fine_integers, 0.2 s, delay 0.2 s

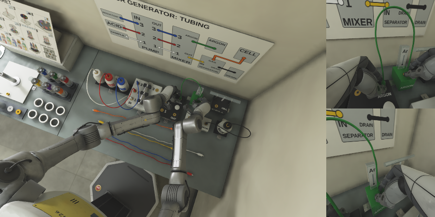R 785 -66 81, 32 49 -81, 86 -51 4, 2, tips 16 37 134, 18 63 135, 7 48 68, -11 47 60. L 745 27 66, 23 -52 -83, -94 -34 -5, 2, tips 16 -37 134, 18 -63 137, 7 -48 68, -11 -47 60. Base. Camera 409 -96 1231, 19 14 -97, 58 -81 0
78529,-6630,8077,-23853,-13764,-7962,205,1642,3726,13352,1794,6256,13456,712,4847,6779,-1086,4664,6046,74502,2707,6552,22383,-15872,7303,189,1635,-3736,13441,1815,-6250,13670,686,-4838,6796,-1065,-4701,6012,0,0,0

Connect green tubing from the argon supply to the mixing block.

78538,-6660,7881,-23868,-13753,-7955,1014,1526,2950,13389,1697,7085,13457,712,4747,7079,-1086,4564,6346,74482,2691,6349,22388,-15865,7284,902,1529,-3096,13432,1597,-7004,13561,686,-4738,7096,-1065,-4601,6313,-3,-12,1
